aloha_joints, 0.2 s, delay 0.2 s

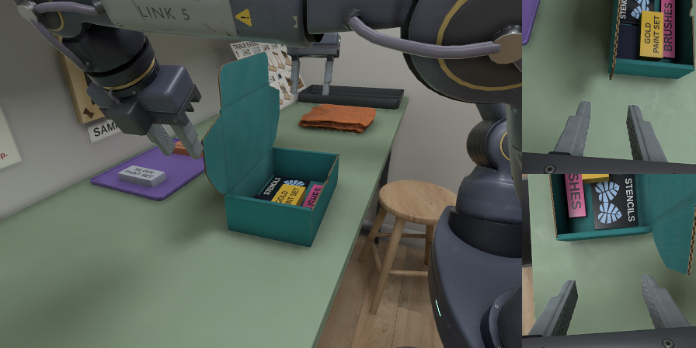R joints -5 14 -4 78 -4 87 -85, 460 -242 202, 2 26 -97, 100 -7 0, 62. L joints 0 36 6 51 8 95 -88, 561 167 209, -4 -51 -86, -100 6 1, 35. Torso joints 365. Base. Camera 318 533 371, 30 -85 -44, -95 -31 -4
[0.003, 0.620, 0.100, 0.887, 0.135, 1.656, -1.533, 0.32, -0.087, 0.246, -0.072, 1.357, -0.075, 1.521, -1.487, 0.56, 0.365, 0.000, 0.000, 0.000]

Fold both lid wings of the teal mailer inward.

[-0.043, 0.617, 0.108, 0.952, 0.131, 1.585, -1.491, 0.32, -0.041, 0.448, -0.145, 1.036, 0.013, 1.635, -1.596, 0.56, 0.365, 0.000, 0.000, 0.000]
